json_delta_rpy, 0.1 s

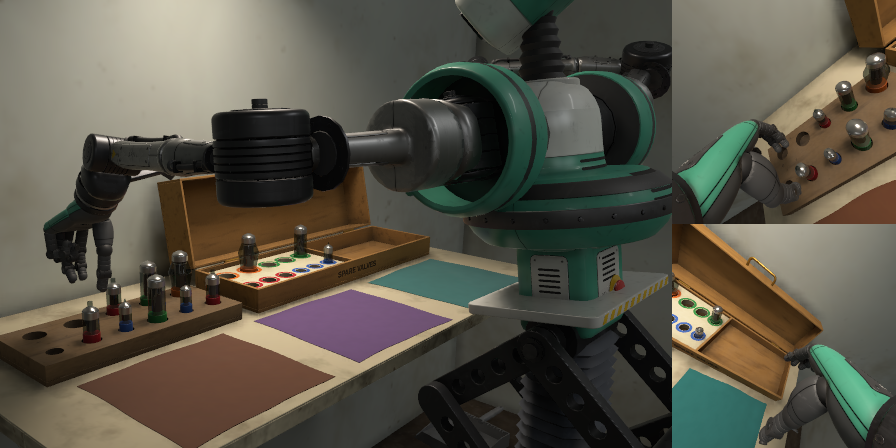R 459 -305 1039, 0 0 -100, 100 0 0, 96, tips 15 -12 123, 21 106 124, 4 106 125, -13 107 122, -28 104 102. L 518 484 911, 0 1 -100, -100 -5 0, 54, tips 15 -12 124, 23 -81 125, 7 -81 125, -10 -41 66, -21 -40 59. Base. Camera -399 932 1209, 66 -72 -21, -73 -68 2

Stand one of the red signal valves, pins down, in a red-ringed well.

{"left": {"position": {"x": 0.4, "y": -0.1, "z": -13.9}}}
